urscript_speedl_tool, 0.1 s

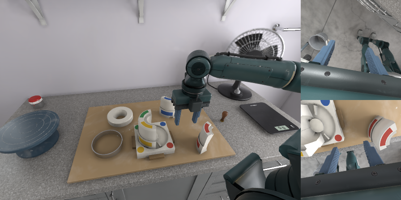R 126 349 352, 0 100 0, 99 0 17, 55. L -470 236 -13, 0 100 -1, 87 0 50, 69. Base. Camera 517, 0 59 80, 100 0 0

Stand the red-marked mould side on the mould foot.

speedl(in_tool([0.003, 0.224, 0.041, 0.03, 0.01, 1.13]), a=5) # right
rq_move(123) # right
speedl(in_tool([0.000, 0.000, 0.000, 0.00, 0.00, 0.00]), a=5) # left
rq_move(95) # left
set_base([0.000, 0.000, 0.00])
